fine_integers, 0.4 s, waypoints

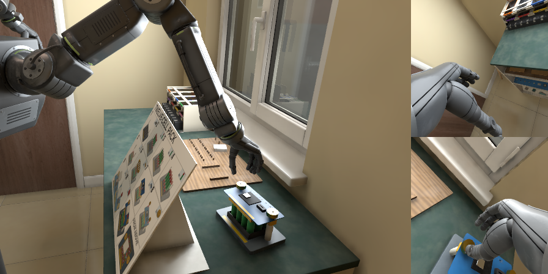R 216 -670 132, 0 0 -100, 66 -75 0, 36, tips 12 15 104, 18 63 105, 3 64 105, -10 64 103, -23 66 92. L 446 228 348, 0 0 -100, -100 0 0, 81, tips 13 10 103, 18 -89 104, 3 -90 105, -11 -90 102, -24 -88 86. Base. Camera -478 -746 500, 90 24 -38, 28 -96 6
21599,-67025,13242,29335,11154,38,3628,1223,1486,10447,1791,6336,10525,302,6413,10525,-1021,6386,10262,-2341,6575,9216,44614,22792,34798,22221,-22201,-34,8060,1260,1035,10330,1776,-8905,10425,338,-8955,10524,-1056,-9011,10210,-2368,-8788,8574,0,0,0

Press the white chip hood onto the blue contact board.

23079,-66385,13642,29353,11167,51,3665,1168,1456,10466,1913,6477,10511,306,6494,10591,-1018,6392,10258,-2337,6592,9214,44650,22816,34766,22219,-22200,-13,8060,1260,1035,10330,1775,-8906,10425,338,-8955,10524,-1056,-9011,10210,-2368,-8788,8574,2,14,5
